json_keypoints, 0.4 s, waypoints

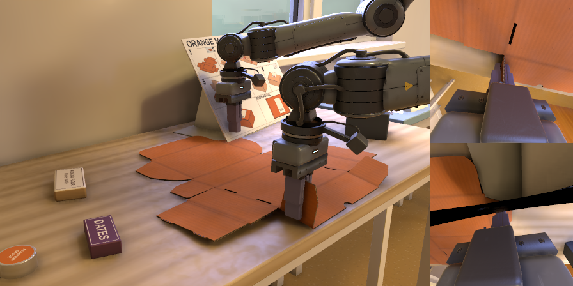R 549 -131 822, -4 2 -100, -39 -92 -1, 0. L 357 287 805, 2 1 -100, -47 -89 -2, 7. Base. Camera 326 965 1133, 23 -92 -30, -97 -24 0
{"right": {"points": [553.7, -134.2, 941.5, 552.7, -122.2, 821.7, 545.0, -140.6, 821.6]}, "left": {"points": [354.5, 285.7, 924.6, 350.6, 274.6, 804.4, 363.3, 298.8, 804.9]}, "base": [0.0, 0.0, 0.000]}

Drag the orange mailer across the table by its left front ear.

{"right": {"points": [561.4, -143.9, 938.0, 565.9, -133.9, 818.1, 557.9, -152.6, 817.9]}, "left": {"points": [349.2, 283.5, 921.6, 345.1, 273.3, 801.7, 354.1, 291.2, 801.6]}, "base": [0.1, -0.1, 0.000]}
